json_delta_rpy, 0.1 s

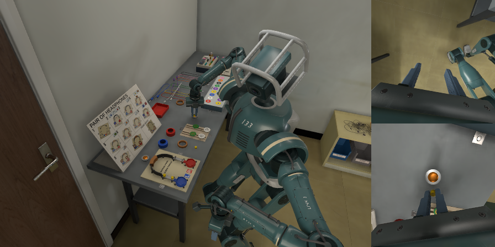R 192 -466 48, 1 -1 -100, -99 15 -1, 13. L 303 298 67, 1 0 -100, -59 -81 0, 57. Base. Camera 518 716 950, -17 -76 -62, -97 22 0

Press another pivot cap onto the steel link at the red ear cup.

{"right": {"position": {"x": 10.8, "y": 24.8, "z": 0.4}, "rotation": {"roll": 0.0, "pitch": 0.4, "yaw": 3.7}, "grip": 0.00}}
